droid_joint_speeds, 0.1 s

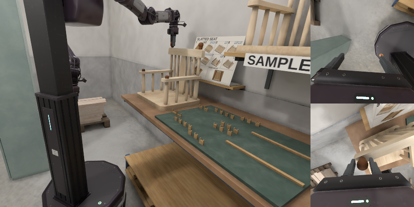R joints 66 6 2 36 1 -101 45, 715 -297 1166, 2 -1 -100, -79 -62 -1, 42. L joints 44 43 -124 93 -33 -44 119, 187 270 758, -1 23 -97, -29 -93 -22, 110. Torso joints 925. Base. Camera -656 -798 1162, 86 40 -32, 43 -90 3

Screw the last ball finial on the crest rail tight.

[0.10, 0.05, 0.12, -0.20, -0.95, 0.06, -1.18, 0.62, 0.00, 0.00, 0.00, 0.00, 0.00, 0.00, 0.00, 0.00, 0.000, 0.000, 0.000, 0.00]
